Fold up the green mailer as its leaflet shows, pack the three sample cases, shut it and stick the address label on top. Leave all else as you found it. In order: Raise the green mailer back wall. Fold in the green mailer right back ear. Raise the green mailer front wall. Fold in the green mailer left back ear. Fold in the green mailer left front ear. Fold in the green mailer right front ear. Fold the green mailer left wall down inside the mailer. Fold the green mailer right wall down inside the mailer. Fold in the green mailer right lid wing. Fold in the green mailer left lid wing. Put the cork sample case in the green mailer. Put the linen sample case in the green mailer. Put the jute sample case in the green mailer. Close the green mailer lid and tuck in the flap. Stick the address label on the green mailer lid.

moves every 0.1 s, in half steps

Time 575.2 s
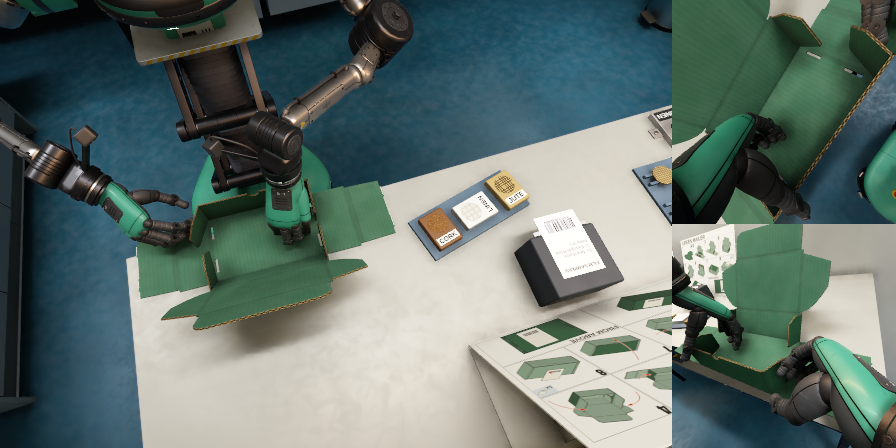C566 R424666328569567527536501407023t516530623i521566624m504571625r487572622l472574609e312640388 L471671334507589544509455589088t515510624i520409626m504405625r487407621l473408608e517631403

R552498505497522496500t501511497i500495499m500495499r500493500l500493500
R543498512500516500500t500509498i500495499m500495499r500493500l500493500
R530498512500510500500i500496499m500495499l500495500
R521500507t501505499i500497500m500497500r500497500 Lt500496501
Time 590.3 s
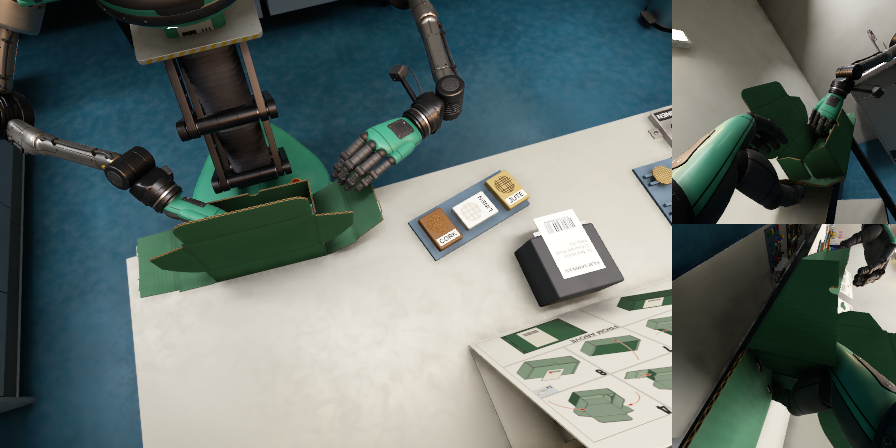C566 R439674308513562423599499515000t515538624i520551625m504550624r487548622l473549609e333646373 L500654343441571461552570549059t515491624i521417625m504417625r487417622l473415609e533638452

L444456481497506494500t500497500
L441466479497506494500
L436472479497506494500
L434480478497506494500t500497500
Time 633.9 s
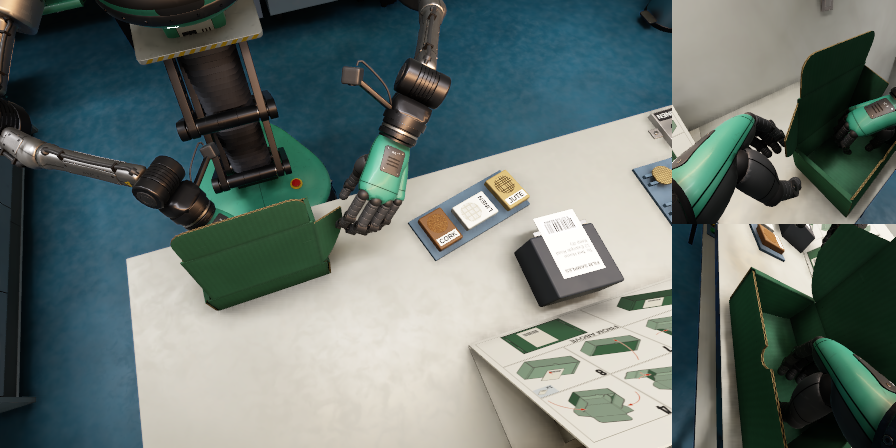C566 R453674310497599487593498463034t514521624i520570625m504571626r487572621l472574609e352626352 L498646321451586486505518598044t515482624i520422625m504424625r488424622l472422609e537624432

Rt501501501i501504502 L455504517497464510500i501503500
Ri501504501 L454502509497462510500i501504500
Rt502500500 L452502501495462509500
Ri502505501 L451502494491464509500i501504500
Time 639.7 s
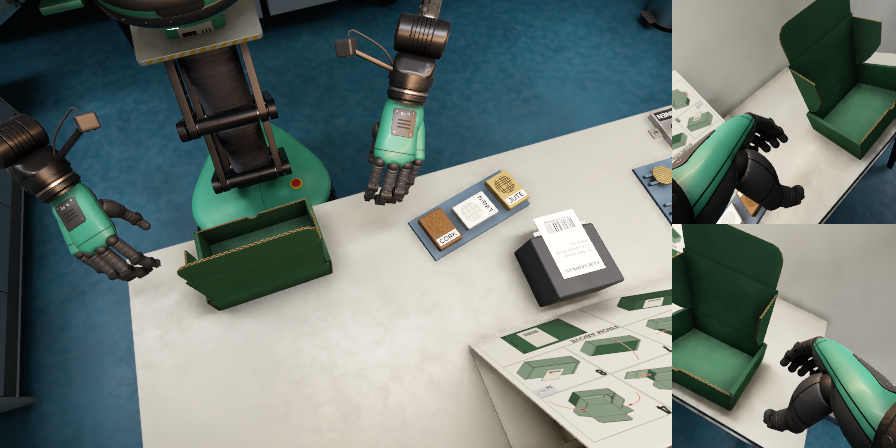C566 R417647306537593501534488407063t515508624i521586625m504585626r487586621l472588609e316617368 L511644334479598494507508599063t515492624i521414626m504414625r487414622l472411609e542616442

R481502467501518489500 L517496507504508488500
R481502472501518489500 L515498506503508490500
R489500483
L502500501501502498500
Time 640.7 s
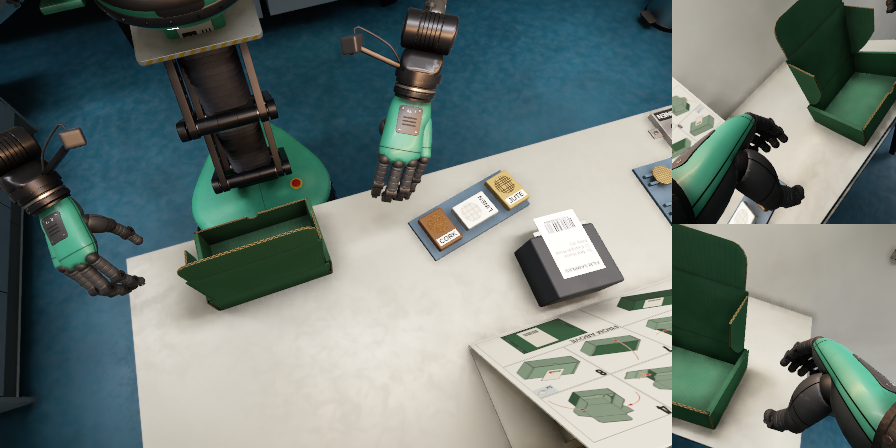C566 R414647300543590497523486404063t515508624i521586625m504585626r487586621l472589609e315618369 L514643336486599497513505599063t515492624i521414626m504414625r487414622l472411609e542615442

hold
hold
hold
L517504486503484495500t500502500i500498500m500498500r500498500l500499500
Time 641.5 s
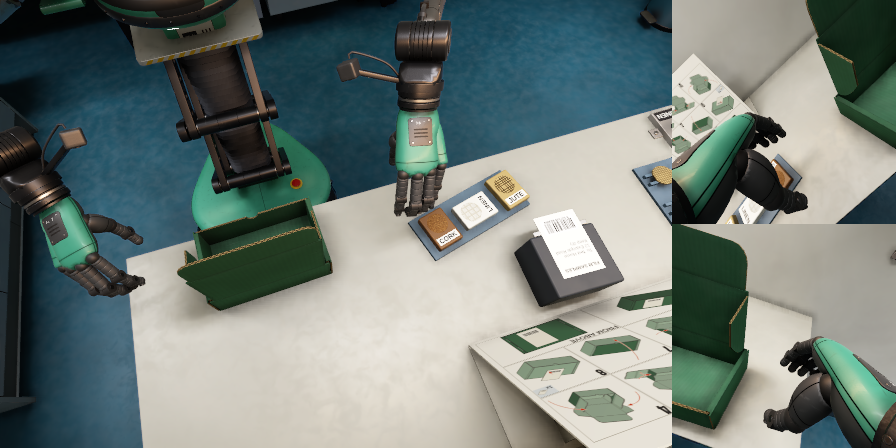C566 R414647300543590497523486404063t515508624i521586625m504585626r487586621l472589609e315618369 L522645330495600498489501599085t515503624i521403626m504403625r487403622l472402606e541615436

L543510471506464485500
L543510471506464485500
L544512469506464485500
L542520473505466487500
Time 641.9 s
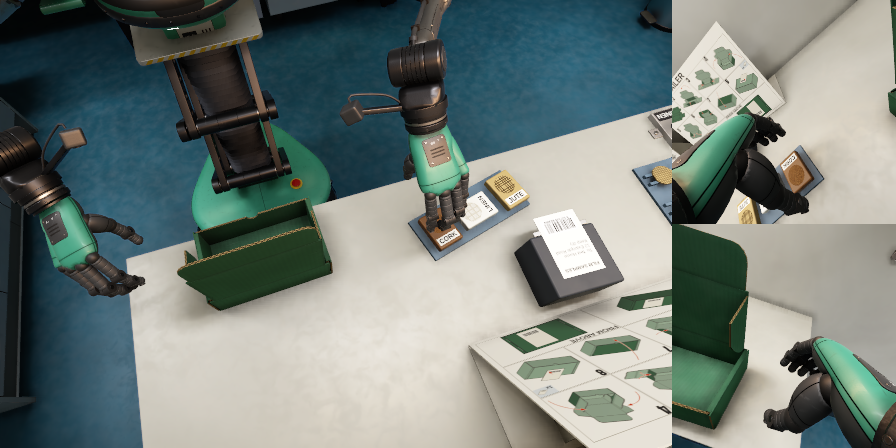C566 R414647300543590497523486404063t515508624i521586625m504585626r487586621l472589609e315618369 L532648324505600503463499593088t515505624i521402626m504402625r487401622l472401605e538617427

L544534478504472488500
L546560491502484492500
L544576499500494496500
L529556504
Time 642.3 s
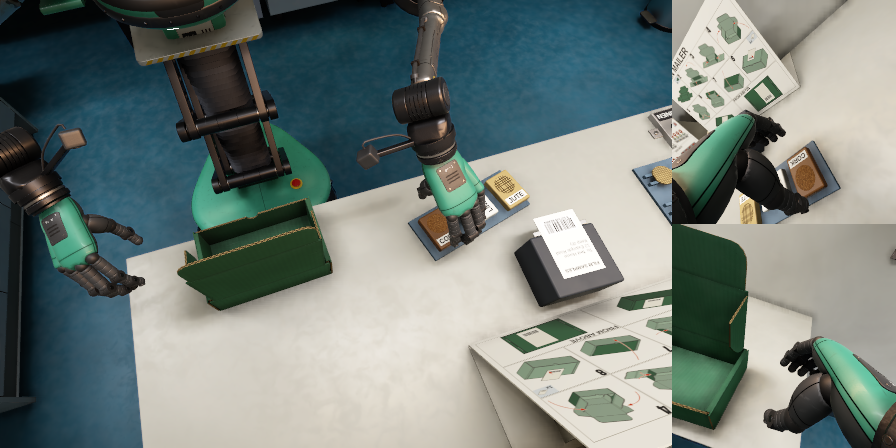C566 R413647300543590497523486404063t515508624i521586625m504585626r487586621l472589609e315618369 L540657321510599506451499587088t515505624i521402626m504402625r487401622l472401605e536620424

hold
hold
hold
hold
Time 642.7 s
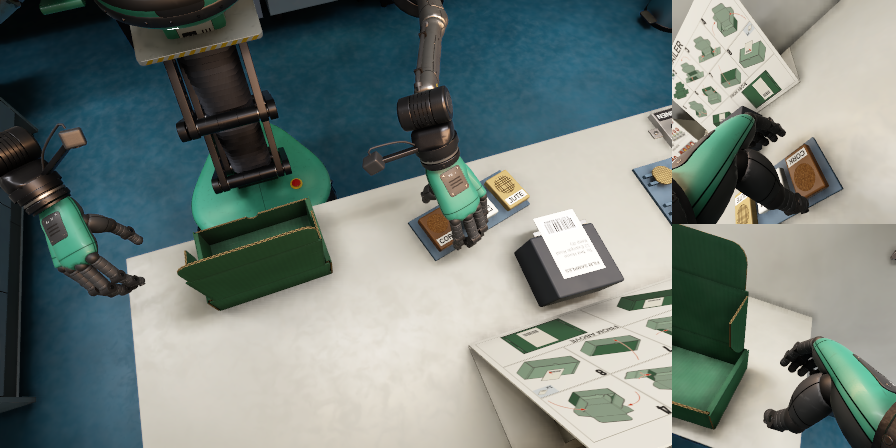C566 R413647300543590497523486404063t515508624i521586625m504585626r487586621l472589609e315618369 L542662321511599506451500587088t515505624i521402626m504402625r487401622l472401605e536621424

R502500501
L500516504
L497542510500502500500
L496556512
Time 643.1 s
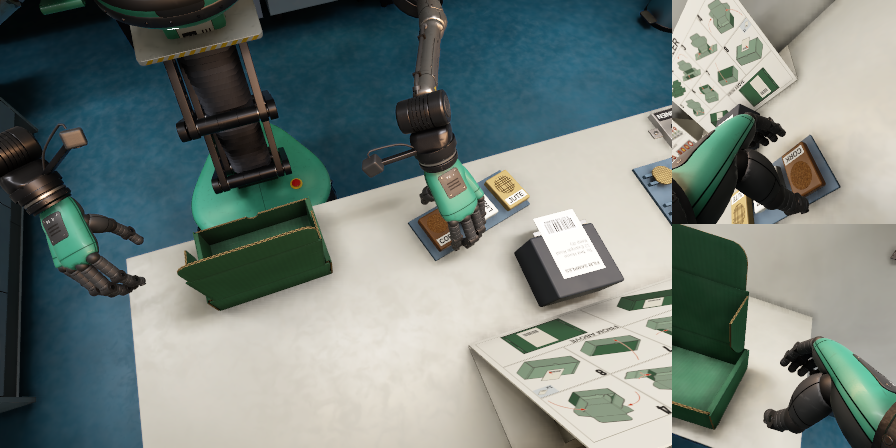C566 R414648300543590497523486404063t515508624i521586625m504585626r487586621l472589609e315618369 L542666322511599506451500587088t515505624i521402626m504402625r487401622l472401605e536622426

L499552506
L500538500
hold
hold
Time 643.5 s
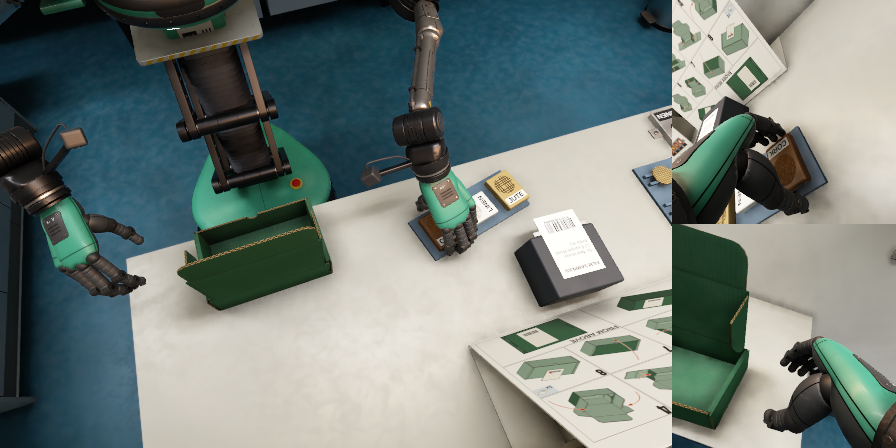C566 R414648300543590497523486404063t515508624i521586625m504585626r487586621l472589609e315618369 L542674323511599506451500587088t515505624i521402626m504402625r487401622l472401605e536625427

L499498502
Lt500494500i500505500m500506500r500505500l500504502
Lt500488500i500510500m500511500r500511500l500509504
Lt500488500i500511500m500512500r500512500l500510504
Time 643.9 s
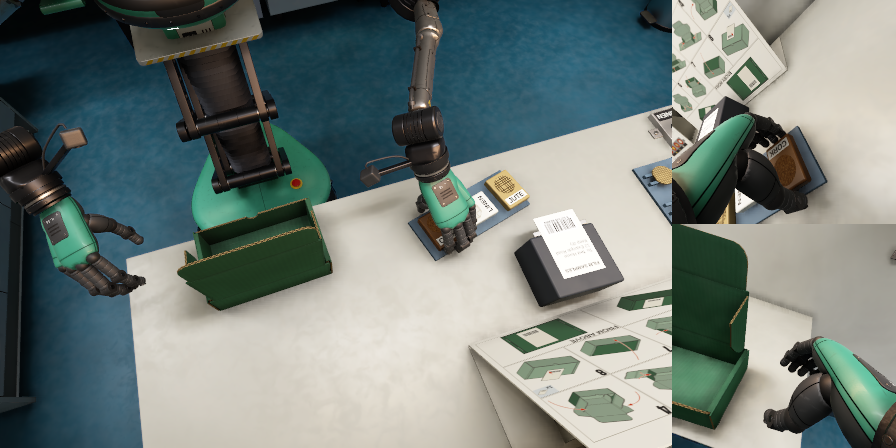C566 R414647300543590497523486404063t515508624i521586625m504585626r487586621l472589609e315618369 L542674323511599506451500587076t515499624i521408626m504408625r487407622l472405607e536625427

Lt500497500i499500500m500501500r500506500l500505502
Lt500492501i500501500m500501500r500501500l500502501
Lt500486501i500504501m500501500
Lt500485500i500506500m500503500
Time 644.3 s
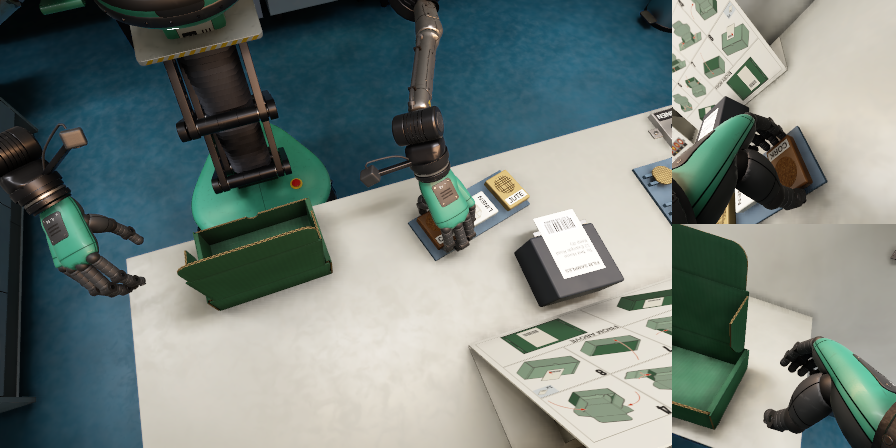C566 R414647300543590497523486404063t515508624i521586625m504585626r487586621l472589609e315618369 L542674323511599506451500587070t515495625i521409626m504409625r487410622l472411609e536625427

Li500507500m500505499r500502500l500501500
hold
Lm500505500
hold
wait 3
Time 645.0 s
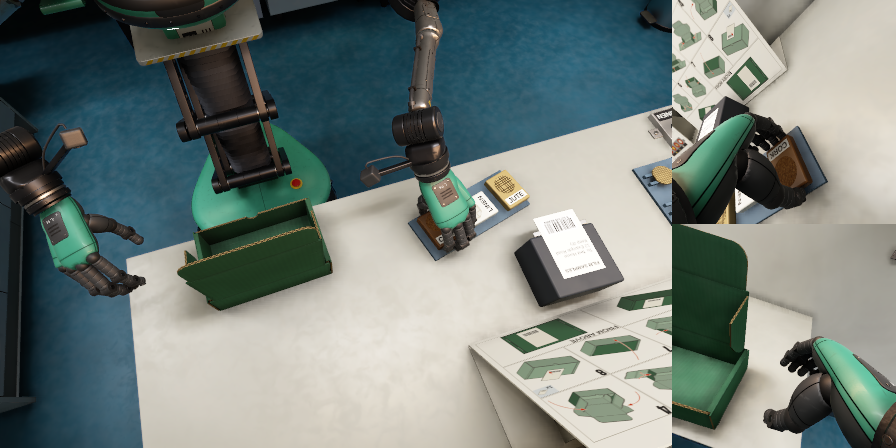C566 R414648300543590497523486404063t515508624i521586625m504585626r487586621l472589609e315618369 L542674323511599506451500587070t516495625i521410626m504410625r487410622l473412609e536625427

L500490500
L500474500e505486498
L500460500
L500456500
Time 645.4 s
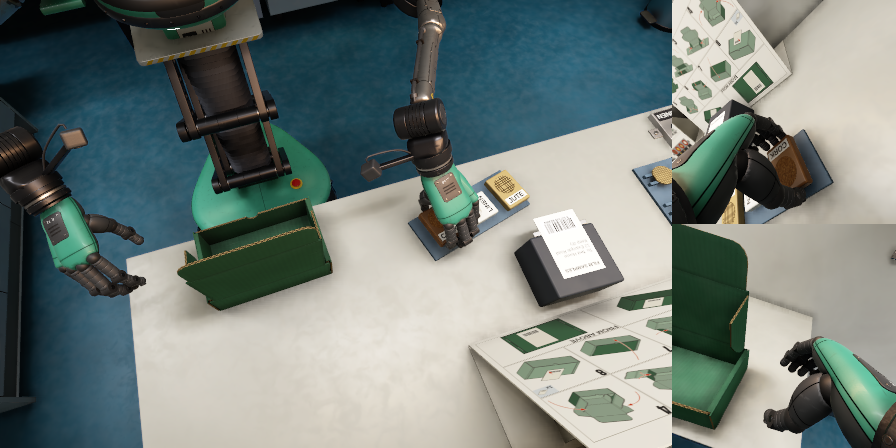C566 R414648300543590497523486404063t515508624i521586625m504585626r487586621l472589609e315618369 L542670323511599506451500587070t516495625i521410625m504410626r487411622l473412609e536622427

L500466500
L499484502
Lt499487499r501502500
L500498500
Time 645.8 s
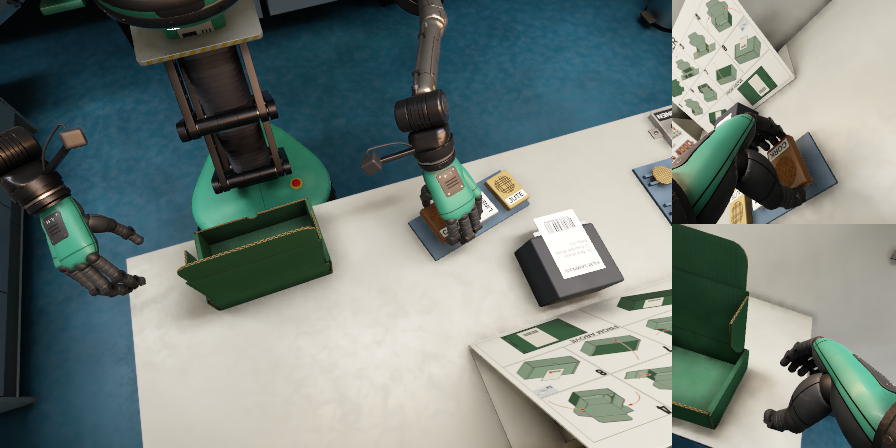C566 R414648300543590497523486404063t515508624i521586625m504585626r487586621l472589609e315618369 L542665323511599506451500587070t515495624i521410625m504410626r488411622l473412609e537621426

hold
L499476502
L496436503
L486418506500508500500
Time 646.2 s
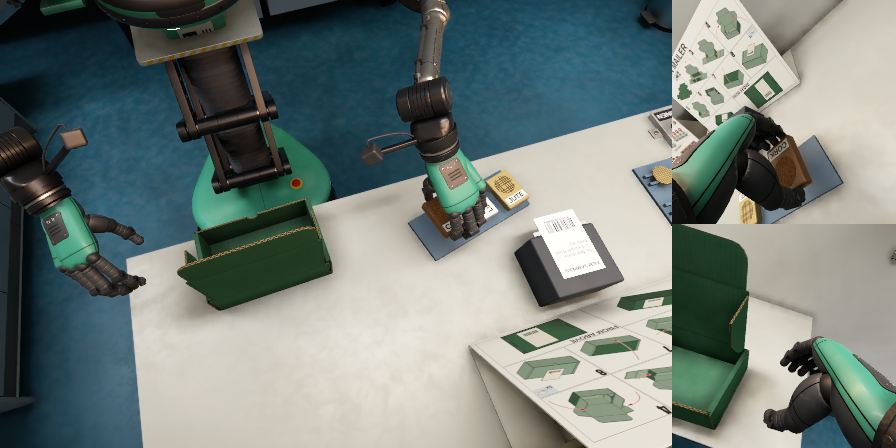C566 R414648300543590497523486404063t515508624i521586625m504585626r487586621l472589609e315618369 L542659323511599506451500587070t515495624i521410625m504410626r488411622l472412609e537620426

L465438515500520500500
L447468522501530498500
L436488527502536501500
L430496528502538501500
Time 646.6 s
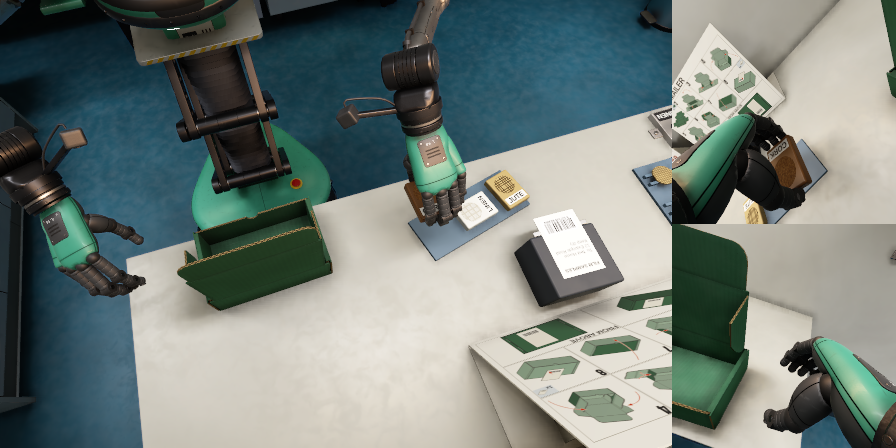C566 R414648300543590497523486404063t515508624i521586625m504585626r487586621l472589609e315618369 L530651328512599503473500596070t515495624i521410625m504410626r488411622l472412609e539617430

L429498530500540500500
L428498529500540500500e508490527
L429498530502538501500e508488523
L429498530502538501500
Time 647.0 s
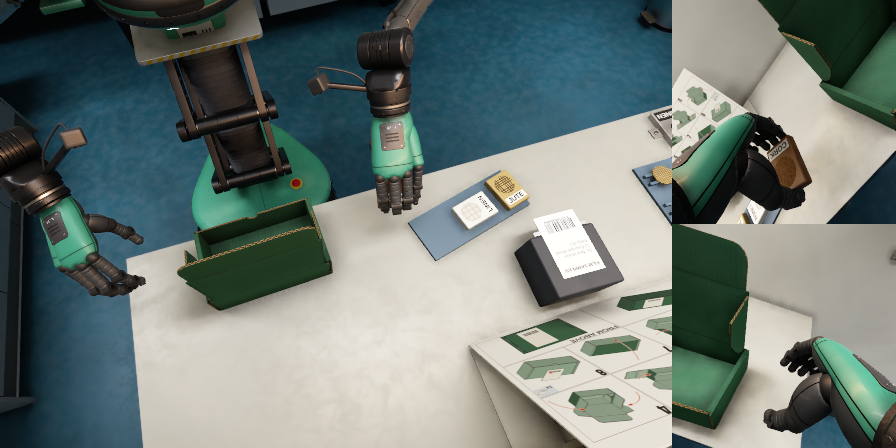C566 R414648300543590497523486404063t515508624i521586625m504585626r487586621l472589609e315618369 L515650334513599500501500600070t515495624i521410625m504410626r488411622l472412609e541615436

L429500530502540501500
L430498528501540503500
L430498528501540503500
L428498520500538500500
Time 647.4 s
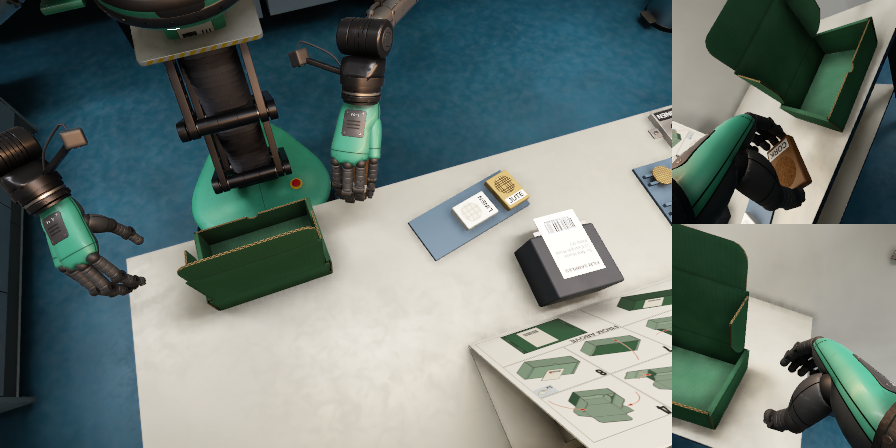C566 R414647300543590497523486404063t515508624i521586625m504585626r487586621l472589609e315618369 L500650340512599496530500595070t515495624i521410625m504410626r488411622l472412609e542615438

L425500512500538500500
L420500498500536500500
L414500483502530501500
L408502469502528501500
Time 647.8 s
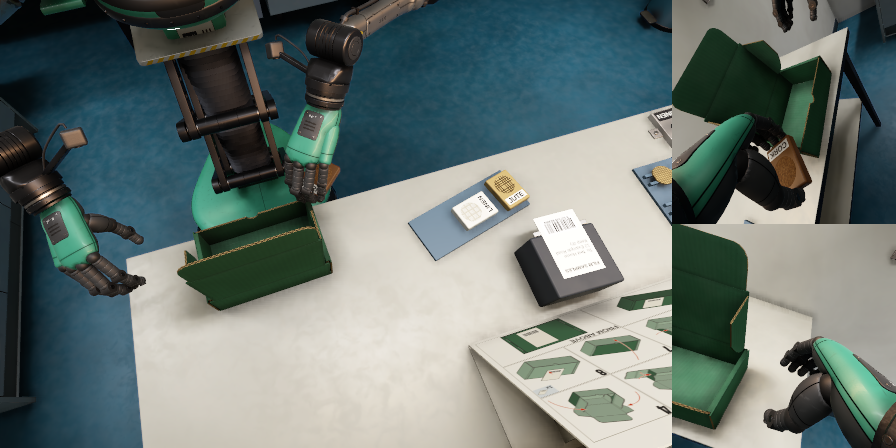C566 R414647300543590497523486404063t515508624i521586625m504585626r487586621l472589609e315618369 L482650339511599494552499585070t515495624i521410625m504410626r488411622l472412609e539619431

L405502458500526500500
L406504452500526500500e455516415
L408504446499526502500e450510416
L424508434499528502500
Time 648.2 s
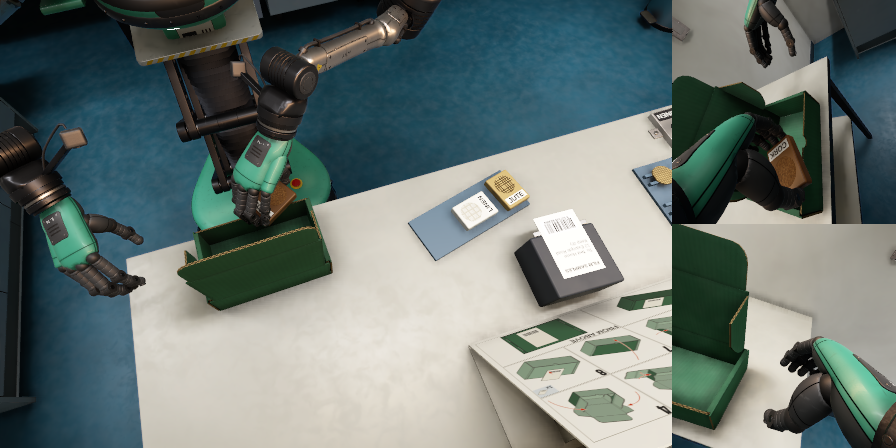C566 R414647300543590497523486404063t515508624i521586625m504585626r487586621l472589609e315618369 L462651328509599492568499573070t515495624i521410625m504410626r488411622l472412609e529623413

L445514421499532502500
L467530421497530501500
L486556438498520499500t501487500i499507500m501505499r499502500
L497576460500510500500
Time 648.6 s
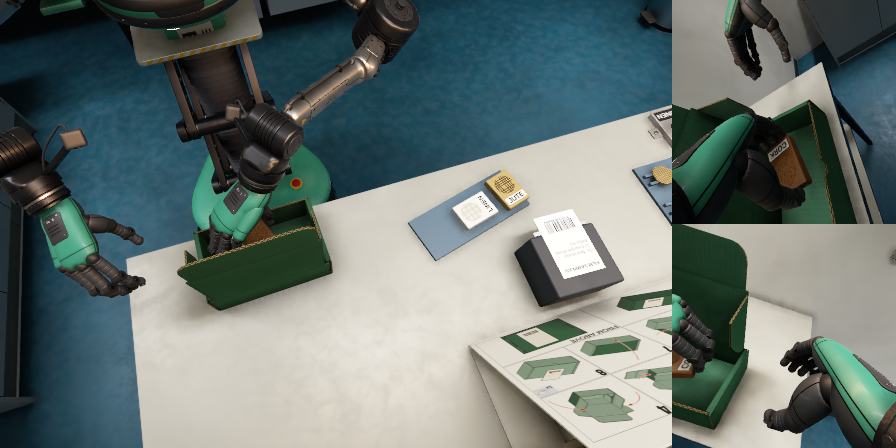C566 R414648300543590497523486404063t515508624i521586625m504585626r487586621l472589609e315618369 L456658315508599491580499560070t515495624i521410625m504410625r488411622l472412609e518625400

L502586479499504502500
L503578490
L504556497
L501530498498500499500t500493500i500503500m500502500r500501500
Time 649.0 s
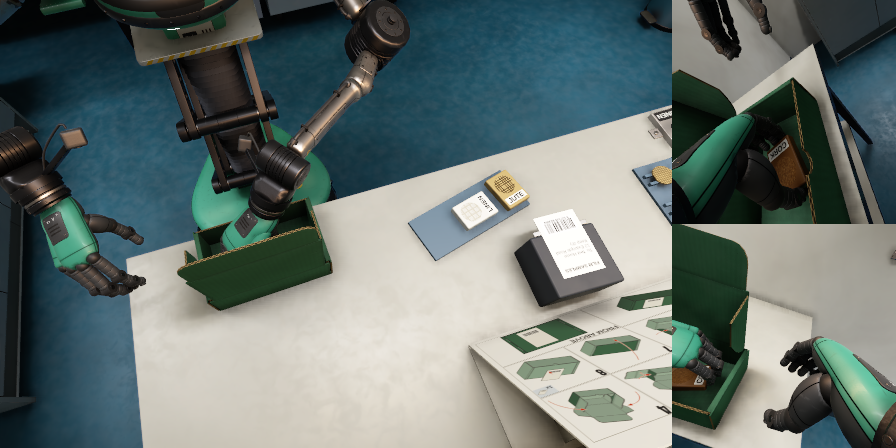C566 R414648300543590497523486404063t515508624i521586625m504585626r487586621l472589609e315618369 L456673311507599491581500559070t516495624i521410625m504410625r487411622l472412609e515631401

L500512500t499500500i501500500m500500501r500499500
Lt500501500i500499500m500499500l500499500
Lt500501500i500498500m500498500r500498500
Lt500502500i500498500m500498499r500498500l500498499
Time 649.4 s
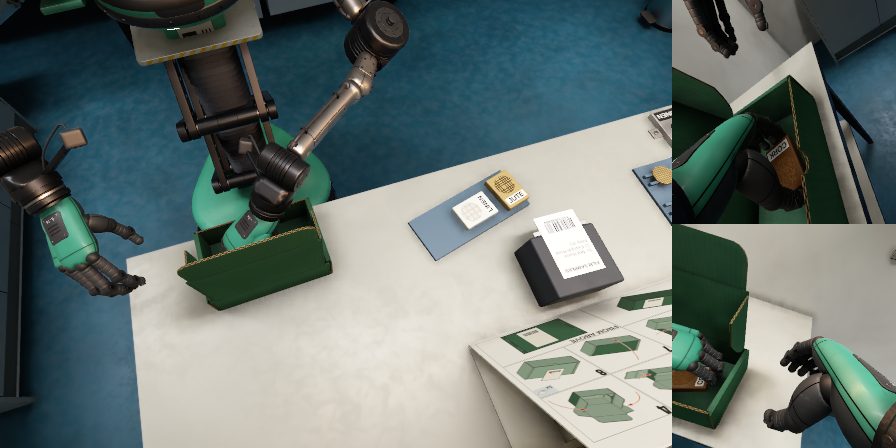C566 R414648300543590497523486404063t515508624i521586625m504585626r487586621l472589609e315618369 L456675311507599490581500559074t516497624i521408625m504408625r487409621l472411609e514631401

Lt500503500i500497500m500497500r500497500l500497499
Lt500506500i500495500m500495500r500494500l500492497
Li500497500m500497500
hold
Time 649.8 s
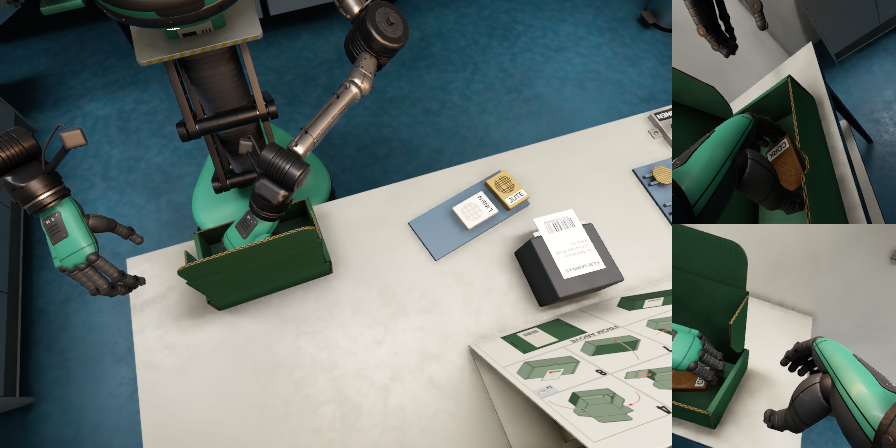C566 R414648300543590497523486404063t515508624i521586625m504585626r487586621l472589609e315618369 L456675311507599490581500559084t516503624i521404625m504404625r487403622l473403606e514631401

Lt499500500
hold
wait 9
L501470503
L500436504
